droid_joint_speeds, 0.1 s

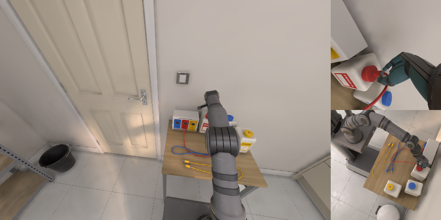R joints -12 40 -23 64 -4 39 -6, 666 -70 209, 0 -38 -93, 100 0 0, 11, tips 12 23 105, 13 56 106, 6 37 62. Torso joints 515. Base. Camera 25 170 699, 78 10 -62, 13 -99 0

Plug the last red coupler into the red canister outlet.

[0.62, 0.04, 0.53, -0.24, 0.69, 0.27, -0.38, 0.86, 0.000, 0.000, 0.000, 0.000, 0.000, 0.000, 0.000, 0.000, 0.000, 0.000, 0.000, 0.000, 0.00]
